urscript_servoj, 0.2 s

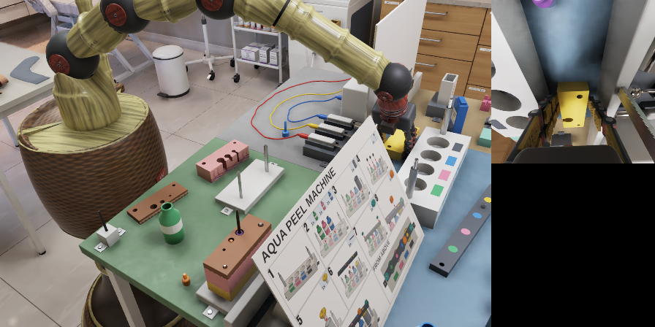R joints 0 57 14 51 36 53 89, 869 125 918, 17 47 -87, -94 35 1, 55. Torso joints 264. Base. Camera 743 -865 1569, -24 77 -60, 97 24 -7
servoj([0.0084, 0.9934, 0.2460, 0.8948, 0.6359, 0.9201, 1.5502])
rq_move(148)
set_torso([0.264])
set_base([0.000, 0.000, 0.0000])

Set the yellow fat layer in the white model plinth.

servoj([0.0088, 0.9710, 0.2392, 0.9040, 0.6283, 0.9353, 1.5630])
rq_move(168)
